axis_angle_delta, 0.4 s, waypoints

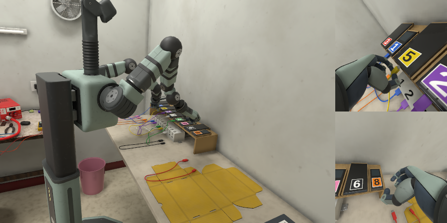R 524 -198 202, 40 29 -87, 57 -82 -1, 14, tips 14 21 91, 14 59 92, 6 36 62, -8 33 55. L 649 245 103, 22 -4 -98, -34 -94 -4, 2, tips 16 -28 90, 19 -48 92, 5 -38 53, -9 -36 47. Base. Camera -349 -921 647, 65 68 -33, 74 -67 8

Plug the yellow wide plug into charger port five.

right position: 0.0 0.0 0.0; rotation: 0.98 0.18 0.00 0.1; gripper: 1.4; thumb: 0.0 0.0 0.0; index: 0.0 0.0 0.0; middle: 0.0 0.0 -0.1; ring: 0.0 0.0 0.0
left position: 0.2 -0.1 0.4; rotation: 0.10 -0.82 -0.57 0.1; gripper: 0.0; thumb: 0.3 -1.0 -0.5; index: -0.1 1.0 -0.6; middle: 0.0 0.0 0.0; ring: 0.0 0.0 0.0
base: 0.0 0.0 0.0
